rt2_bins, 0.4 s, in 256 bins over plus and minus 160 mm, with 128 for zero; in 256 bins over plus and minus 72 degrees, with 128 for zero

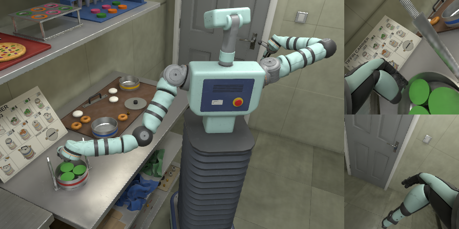R 456 -383 1169, 22 27 -94, 77 -63 0, 81, tips 13 -10 103, 18 89 104, 3 90 105. L -169 738 952, 15 14 -98, -70 -68 -21, 0, tips 17 -38 67, 14 -40 104, 5 -37 62. Base. Camera -1141 365 1884, 81 -9 -57, -9 -100 4

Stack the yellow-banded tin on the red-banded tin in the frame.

0 128 128 128 128 128 128 0 128 128 128 128 128 128 128 128 128 128 127 194 128 128 128 255 128 128 128 128 128 128 128 128 128 128 128 128
